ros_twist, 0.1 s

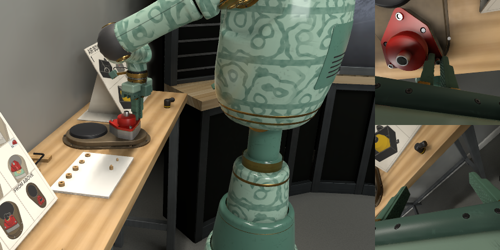R 324 -307 954, 73 29 -62, 4 -92 -39, 110. L 418 97 933, 0 0 -100, 7 -100 0, 12. Base. Camera -426 1113 1422, 50 -79 -37, -84 -55 4

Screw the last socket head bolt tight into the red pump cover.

right_twist: {linear: {x: 0.000, y: 0.000, z: 0.000}, angular: {x: 0.00, y: 0.00, z: 0.00}}
right_gripper: {position: 0.110}
left_twist: {linear: {x: 0.000, y: 0.000, z: 0.000}, angular: {x: 0.00, y: 0.00, z: 2.06}}
left_gripper: {position: 0.012}
cmd_vel: {linear: {x: 0.000, y: 0.000}, angular: {z: 0.00}}
